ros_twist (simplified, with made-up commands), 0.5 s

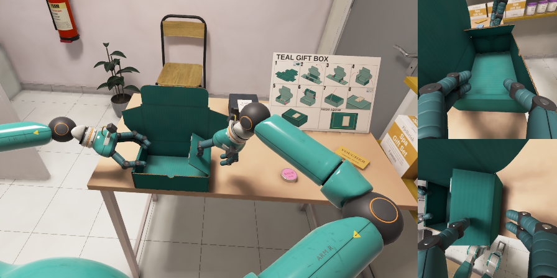R 562 -144 107, 24 43 -87, 27 -89 -37, 61, tips 0 -38 146, 12 39 146, -12 39 147. L 547 74 84, 25 -85 -46, -97 -19 -18, 54, tips 0 36 146, 12 -35 147, -12 -36 147. Base. Camera 6 -220 667, 74 12 -66, 19 -98 4

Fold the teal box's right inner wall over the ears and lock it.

right_twist: {linear: {x: -0.009, y: 0.036, z: -0.076}, angular: {x: -0.46, y: -0.13, z: -0.06}}
right_gripper: {position: 0.059}
right_thumb: {thumb_x: 0.000, thumb_y: -0.007, thumb_z: 0.001}
right_index: {index_x: 0.000, index_y: 0.006, index_z: 0.002}
right_middle: {middle_x: 0.000, middle_y: 0.004, middle_z: 0.002}
left_twist: {linear: {x: 0.000, y: 0.000, z: 0.000}, angular: {x: 0.00, y: 0.00, z: 0.00}}
left_gripper: {position: 0.058}
left_thumb: {thumb_x: 0.000, thumb_y: 0.000, thumb_z: 0.000}
left_index: {index_x: 0.000, index_y: 0.000, index_z: 0.000}
left_middle: {middle_x: 0.000, middle_y: 0.001, middle_z: -0.002}
cmd_vel: {linear: {x: 0.000, y: 0.000}, angular: {z: 0.000}}
